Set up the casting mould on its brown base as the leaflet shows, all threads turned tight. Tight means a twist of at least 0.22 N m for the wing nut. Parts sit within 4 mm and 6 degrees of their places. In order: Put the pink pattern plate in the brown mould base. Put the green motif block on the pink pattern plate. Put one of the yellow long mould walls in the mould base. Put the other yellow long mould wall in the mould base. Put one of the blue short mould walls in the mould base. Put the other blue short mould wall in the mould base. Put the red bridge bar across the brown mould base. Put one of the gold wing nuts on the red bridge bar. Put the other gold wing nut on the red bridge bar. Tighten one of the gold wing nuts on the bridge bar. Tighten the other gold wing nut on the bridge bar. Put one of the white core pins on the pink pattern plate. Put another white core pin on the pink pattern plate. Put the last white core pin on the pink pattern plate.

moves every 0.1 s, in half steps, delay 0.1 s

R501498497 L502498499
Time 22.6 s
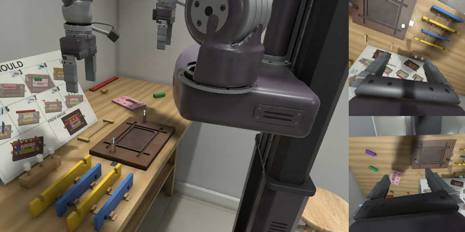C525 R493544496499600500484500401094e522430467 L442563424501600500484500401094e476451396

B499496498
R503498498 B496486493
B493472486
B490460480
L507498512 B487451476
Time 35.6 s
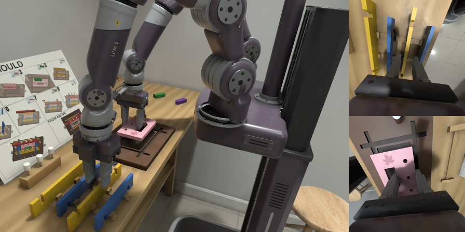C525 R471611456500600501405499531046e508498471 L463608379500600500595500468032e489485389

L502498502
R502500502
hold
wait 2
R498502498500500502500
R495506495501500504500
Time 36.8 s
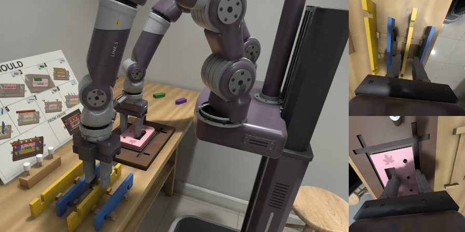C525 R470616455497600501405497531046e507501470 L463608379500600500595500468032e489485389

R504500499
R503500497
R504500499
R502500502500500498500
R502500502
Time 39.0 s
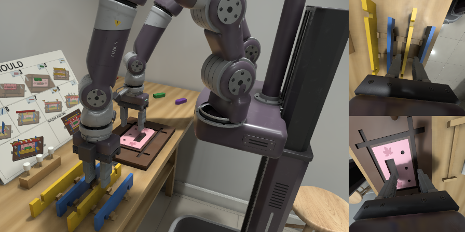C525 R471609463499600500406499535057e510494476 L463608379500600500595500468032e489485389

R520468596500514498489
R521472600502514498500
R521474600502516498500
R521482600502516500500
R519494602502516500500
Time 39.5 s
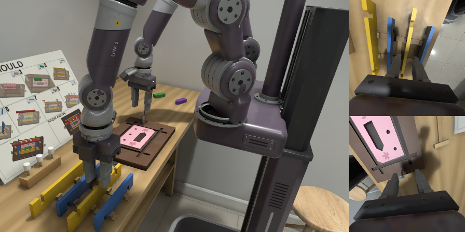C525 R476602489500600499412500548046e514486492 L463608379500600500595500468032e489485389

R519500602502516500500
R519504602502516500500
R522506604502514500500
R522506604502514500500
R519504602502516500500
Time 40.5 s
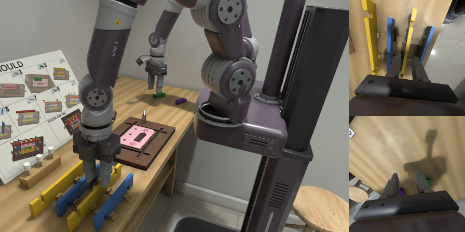C525 R485604545500600499430500572046e519489525 L463608380500600500595500468032e489485389

R520504604502516500500
R519508600502514500500
R514520577502510500500
R510528551502508500500
R506526525
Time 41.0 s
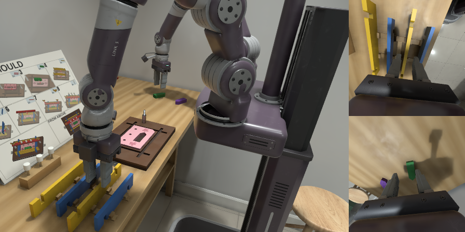C525 R489608568500600499439501579046e521496538 L463607380500600500595500468032e489485389

R504518507
hold
hold
R500500500
hold
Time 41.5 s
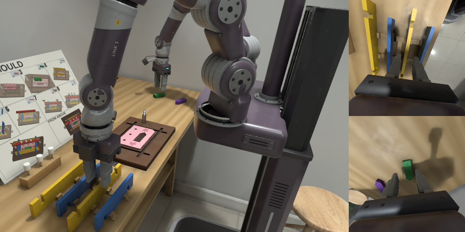C525 R490611569500600500440500580046e520498539 L463607380500600500595500468032e489485389

hold
R502498500
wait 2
R501520504500498500500
R499540506
R501538506500498500500
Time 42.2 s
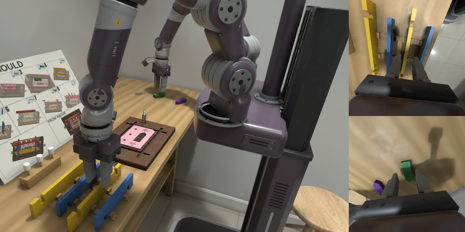C525 R489615569501600500439501579046e519502541 L463608380500600500595500468032e489485389

R500524502
R502512500
hold
hold
R502498500500500502460
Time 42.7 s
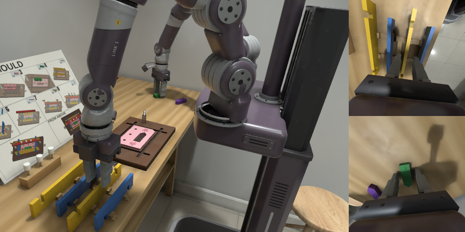C525 R489619570500600500438500579046e518504542 L463607380500600500595500468032e489485389

R502498500500500502460
R500498500500500500466
hold
hold
hold
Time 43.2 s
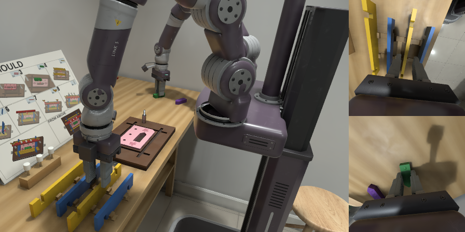C525 R489619570500600500438500579023e518504542 L463607380500600500595500468032e489485389

hold
hold
R502498498
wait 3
R500488492
R499476478500496500500
R498470455500492500500
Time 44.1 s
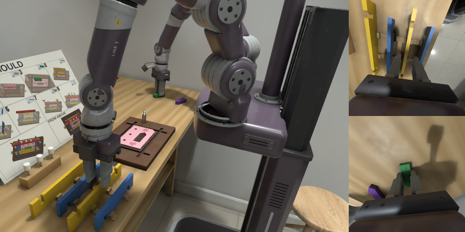C525 R489618569500600500438500578023e518502540 L463607380500600500595500468032e489485389

R497470433500490500500
R494472413500488500500
R494472403500486500500
R495472397498486498500
R492474395498486500500
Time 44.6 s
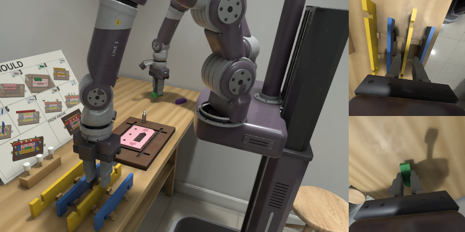C525 R487610547500600501430499571023e517492525 L463608380500600500595500468032e489485389

R493476397498484500500
R495476397498484498500
R494478395498486498500
R492478395498486500500
R492478395498484500500
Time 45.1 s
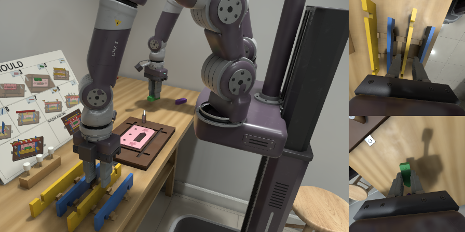C525 R484604518500600502420499561023e518485507 L463608379500600500595500468032e489485389

R493478397498484500500
R491480397498484500500
R492484395498484498500
R492490393498486498500
R492496393496486501500
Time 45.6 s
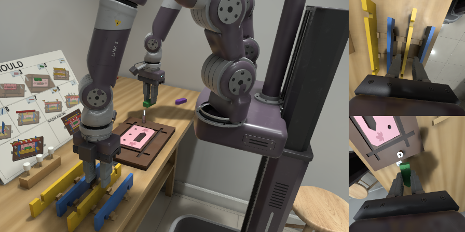C525 R482599490500600502412499548023e519483490 L463608379500600500595500468032e489485389

R492504395496484501500
R492512395498484500500
R493522397498484500500
R492530403498486500500
R494538428498490500500
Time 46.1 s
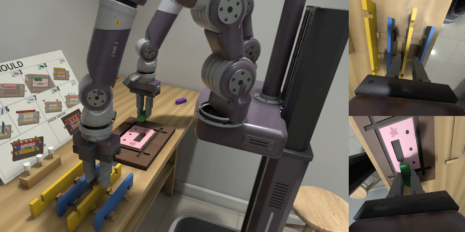C525 R479601464500600501407499536023e517487477 L463608379500600500595500468032e489485389

R498542455498494500500
R500532482
R501520496 L502498502
hold
R502502502
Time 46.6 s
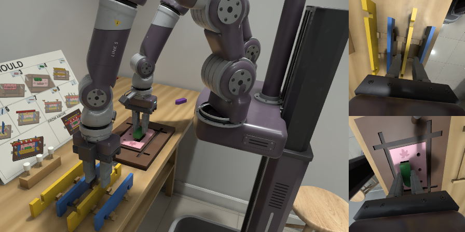C525 R478611452500600501405500532023e513495469 L463608379500600500595500468032e489485389

hold
hold
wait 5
R503504503499498494500
R503510503500496490500
R502510502500498492500
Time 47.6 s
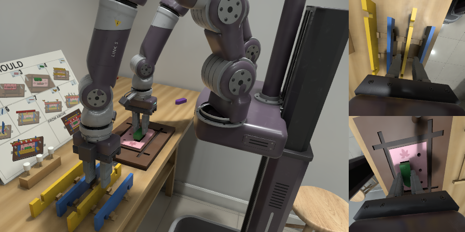C525 R478612453503600500405503531023e511497469 L463608379500600500595500468032e489485389

R502506500
R500502500
R500500500
R500500500500500502500
R500502500501500504500
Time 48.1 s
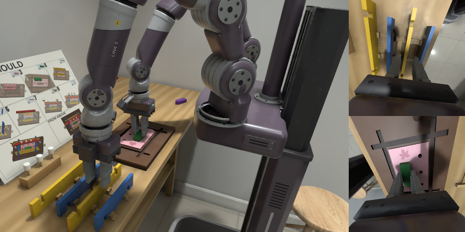C525 R478613453505600501405505530023e510498469 L463608379500600500595500468032e489485389

R500502500499500506500
R502500502499500506500
R502500502499500506500
R502502502499500504500
R502506502
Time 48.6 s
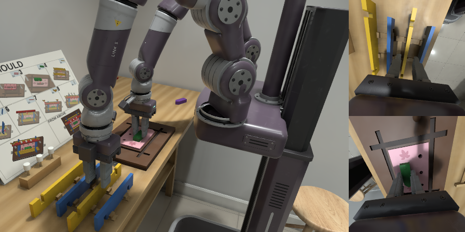C525 R478614452501600501405500530023e511498468 L463608379500600500595500468032e489485389

R503508503
R502506502
R502504502
hold
hold
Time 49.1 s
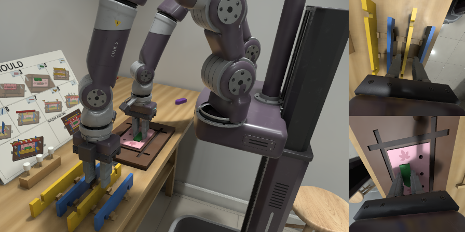C525 R478616453500600500405500530023e510499468 L463608379500600500595500468032e489485389

R502500502500500500515
hold
hold
hold
hold
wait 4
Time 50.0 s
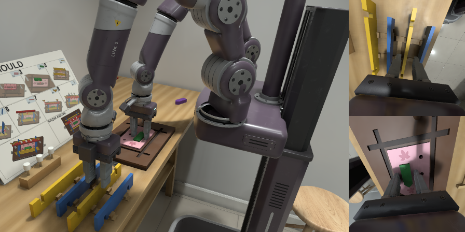C525 R478616453500600500405500530038e510499468 L463608379500600500595500468032e489485389

L499522504
L498546509
L499544506
L501526504500500500500
L502510502
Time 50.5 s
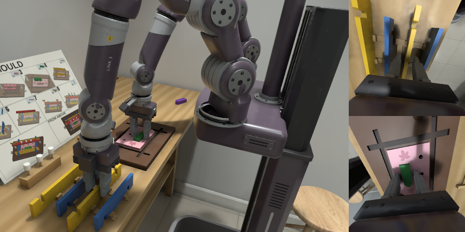C525 R478616453500600500405500530038e510499468 L462616380500600500595500468032e483492387

L502502502
hold
hold
L502498502500500500468
hold
hold
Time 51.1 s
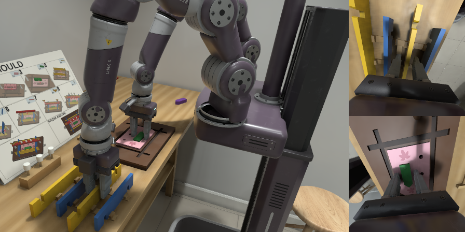C525 R478616453500600500405500530038e510499468 L462617380500600500595500468030e483492387

hold
hold
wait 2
R507482513 L502484502
R515468527 L503468503
R526468551 L504454519
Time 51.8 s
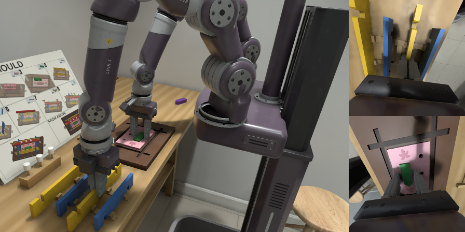C525 R479614454500600500405500530038e512495471 L462615380500600500595500468008e485490388

R535476574 L505450540
R539480588 L509464568
R540482593500500500508 L513480591
R542480593 L517490603
R544480593 L524494603
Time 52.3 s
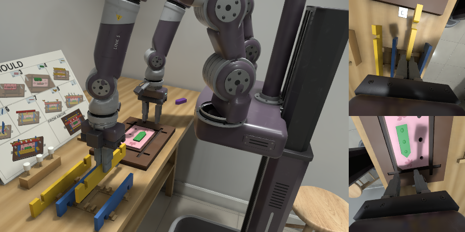C525 R488608476499600499405500530046e518486485 L464606397500600499595499468008e490483402

R542480593 L532496602
R544482594 L535496601
R542482595 L539496598504498501500
R542480593 L545498596
R541480591 L550498593
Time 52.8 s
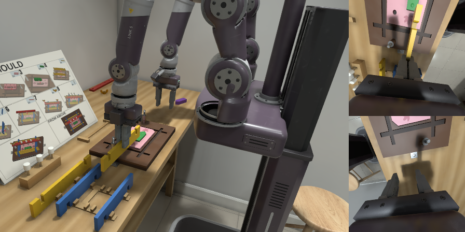C525 R498603499499600499405499530046e524481498 L472605421500600499595500468008e493481416

R542480593 L554496590
R540480593 L559496587
R541482591 L562500580
R537484582 L551514560
R531486571 L533528537
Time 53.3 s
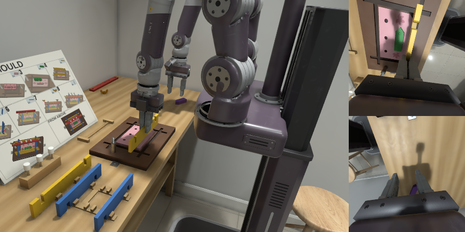C525 R510598526499600499405499530046e535476514 L488605447499600499595501468008e503481435

R522488550 L516528517
R513492532 L505518505
R508494517
L502502498
R502498500500500500500
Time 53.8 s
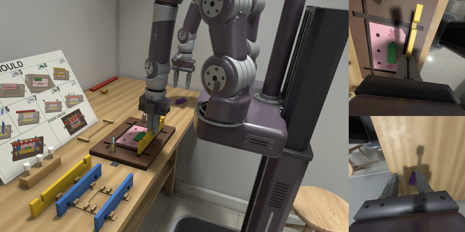C525 R515596537500600500405500530046e538475517 L491610450500600500595500468008e502484439

hold
hold
hold
hold
R499498496 L502498498
L499498496
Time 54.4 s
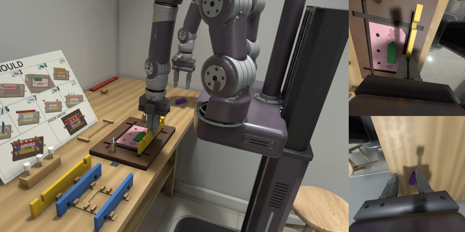C525 R515596536500600500405500530046e538475517 L491610450500600500595500469008e502485439

hold
R502500498
hold
hold
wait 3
L500506498499500494500
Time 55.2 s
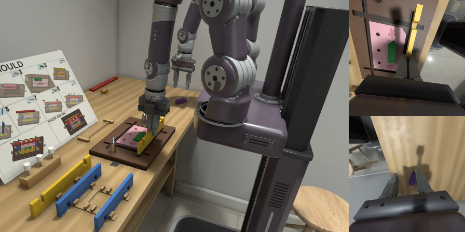C525 R514596536500600500405500530046e538476517 L490610450500600500595500469008e502485438

Re502500500 L498514500497500488500e470514513
L498512500
L500506498500500498500
L500502498
L500500500
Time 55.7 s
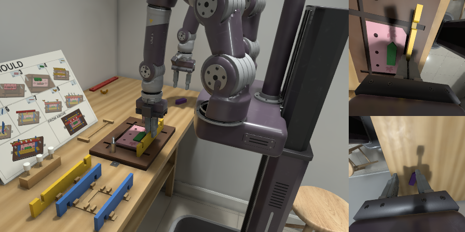C525 R514596536500600500405500530046e538476517 L490613450505600499595495469008e497487440

L500502500
L498502500500500502500
L500500500503500503500
L502500500503500505500
L504502499501500506500
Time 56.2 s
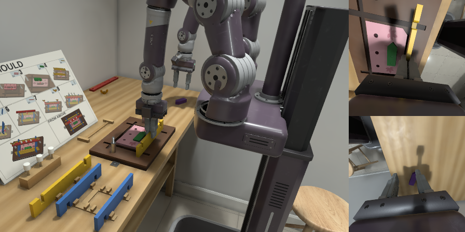C525 R514596536500600500405500530046e538476517 L490614450504600499595496468008e497487441

L504504499
L502504498
hold
hold
hold
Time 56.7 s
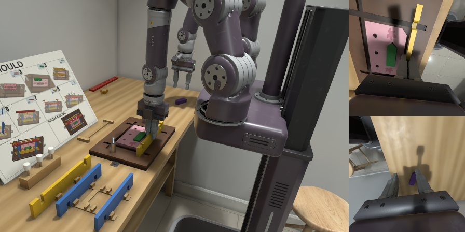C525 R514596536500600500405500530046e538476517 L490615450502600499595498468008e497488442

L502498500500500502518
hold
L500498500
hold
hold
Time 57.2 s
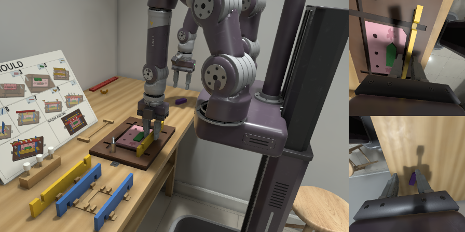C525 R514596536500600500405500530046e538476517 L490615450501600500595499468026e497488443

hold
hold
L496480491e512484479
Re497498503 L487464480500500502500e517472459
L472460459
L456462442
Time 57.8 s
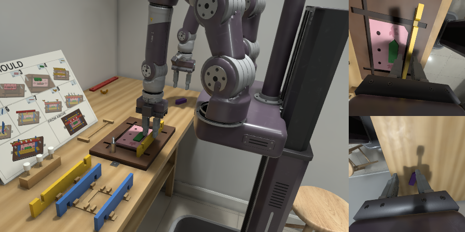C525 R514596536500600500405500530046e538475518 L488610447500600500595500468026e499483435

L447468430
L442474425498500500506
L439480422
L436484420
L438492420
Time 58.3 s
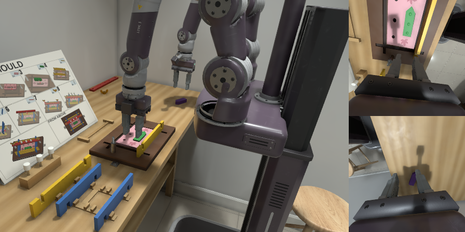C525 R514596536500600500405500530046e538475518 L472603428500600501595500468032e494479418

L436498420
L436500420
L436498420
L438500420
R502498500 L438500420
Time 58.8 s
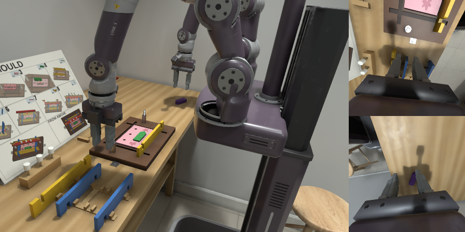C525 R514596536500600500405500530046e538475518 L455602407500600501595500469032e486483405

L436500420
L439502424
L456514440
L471526462
L485526481
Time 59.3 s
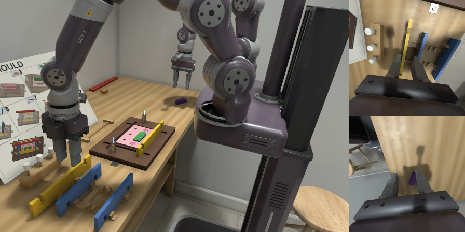C525 R514596536500600500405500530046e538475518 L440604390501600501595500468032e480488396

L497518495
L502508500
hold
hold
hold
hold
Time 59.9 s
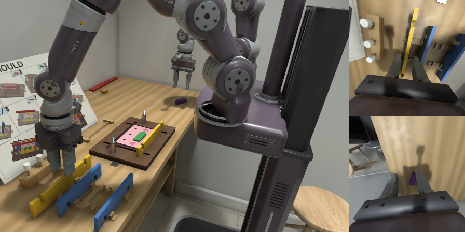C525 R514596536500600500405500530046e538475518 L438608387500600500595500468032e477492394

hold
hold
L502498502
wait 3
L503522503
L502542508
L501540506
L501526504
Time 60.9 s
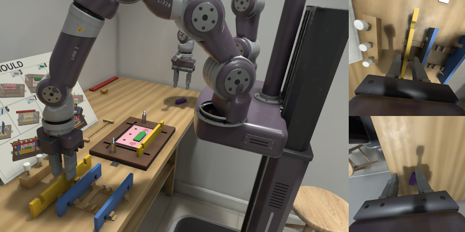C525 R514596536500600500405500530046e538475518 L439614389500600500595500468032e474497395

L502512502
hold
L502500500
L502500500500502500468
hold
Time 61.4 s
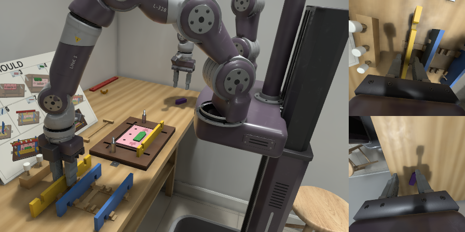C525 R514596536500600500405500530046e538475518 L439617389500600500595500468032e473498394

hold
hold
hold
hold
L502484500
L503468503
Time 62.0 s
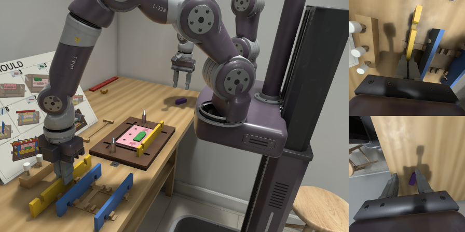C525 R514596536500600500405500530046e538475518 L439617389500600500595500468008e473498394

L508456517
L514452536
L525462562
L532480585
L534490595
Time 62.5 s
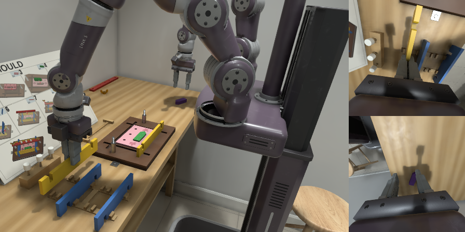C525 R514596536500600500405500530046e538475518 L443606401500600499595500468008e480488403

L534494595502498500500
L536494594
L536496594
L537496596
L535496597
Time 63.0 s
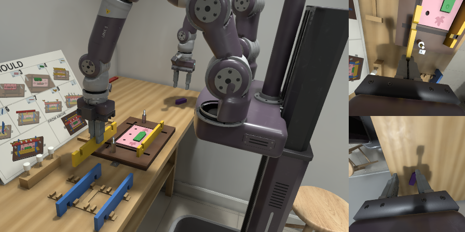C525 R514596536500600500405500530046e538475518 L453605427500600499595500468008e485485419

L534496595
L534496595
L534498595
L533500591
L526514570
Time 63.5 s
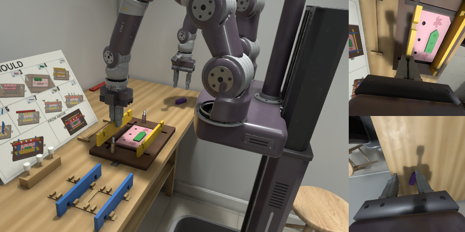C525 R514596536500600500405500530046e538475518 L461605450500600499595500468008e490485432

L517528545
L507528521
L503516505
L502506498
L502502498
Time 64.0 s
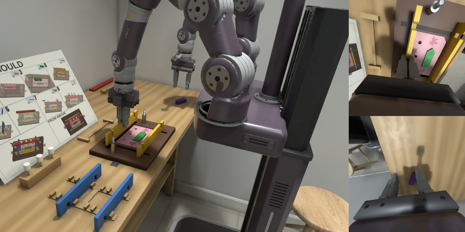C525 R514596536500600500405500530046e538475518 L464610459500600500595500468008e490490440

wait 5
L502498498
hold
hold
L502498498
hold
hold
L500506500499500494500
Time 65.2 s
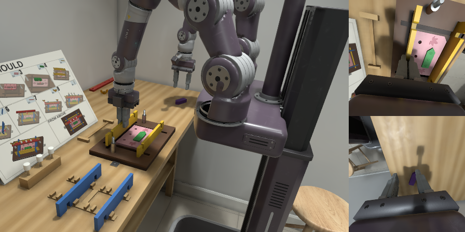C525 R514596536500600500405500530046e538475518 L464610459500600500595500468008e490490439

L500514502500500490500
L500512502500500492500
L500506500
L502502498
L500500498
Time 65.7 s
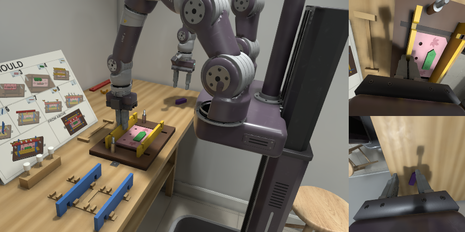C525 R514596536500600500405500530046e538475518 L464613459505600499595494468008e487493440

L500500500500500502500
L498502500
L500502498503500503500
L503500497504500507500
L504502499
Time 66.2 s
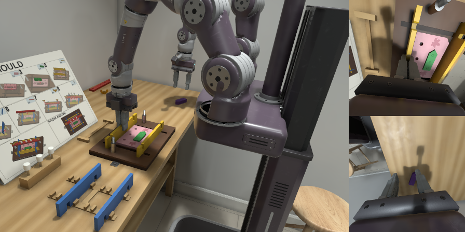C525 R514596536500600500405500530046e538475518 L464614459502600500595498468008e487493440

L504504499498500502500
L502504498
hold
hold
L502498500500500502518
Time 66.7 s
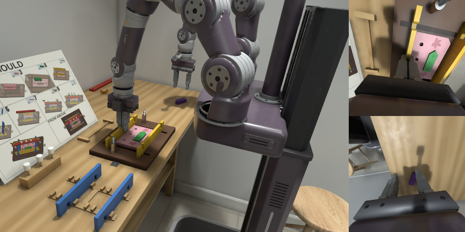C525 R514596536500600500405500530046e538475518 L464615459501600499595499468008e487494441

L502498500
hold
hold
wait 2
L504480489
L505460476
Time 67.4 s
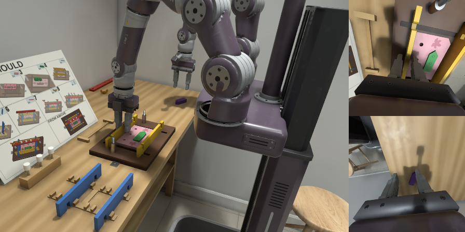C525 R514596536500600500405500530046e538475518 L464613458500600500595499468026e488492440

L507454451
L512460426
L514468409500498500500
L514476400500498500506
L515484396
